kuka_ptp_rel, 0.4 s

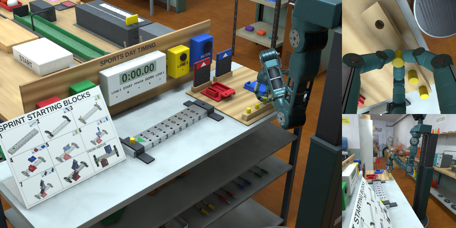R joints 21 -1 135 -23 -99 -154, 343 -146 67, 0 0 -100, -53 85 0, 13, tips 0 -16 151, 12 7 150, -13 7 150. Torso joints 708. Base. Camera -809 1355 1132, 65 -54 -53, -64 -77 0

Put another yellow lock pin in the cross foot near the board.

PTP_REL {A1 0.02, A2 3.64, A3 3.68, A4 -0.66, A5 -6.70, A6 -3.01}
GRIP(0.0)
